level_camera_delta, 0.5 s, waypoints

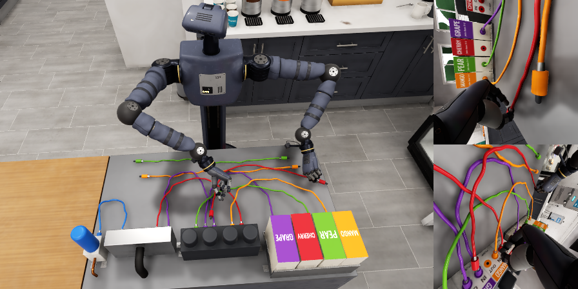R 0 1081 559, 2 51 -86, 91 34 23, 0, tips 12 42 123, 19 51 125, 6 44 68, -10 41 60, -22 40 55. L 457 1169 702, 64 71 -30, 42 0 91, 6, tips 15 -32 125, 15 -62 125, 6 -44 74, -10 -40 66, -22 -39 60. Base. Camera 2052, -1 79 62, 100 2 0

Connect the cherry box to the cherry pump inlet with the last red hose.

R500500500t502503500i499498499m500501500r500500500l500500500 L501507500500500500494t500493500i500504500m500500500r500500501l500500500 B500500500
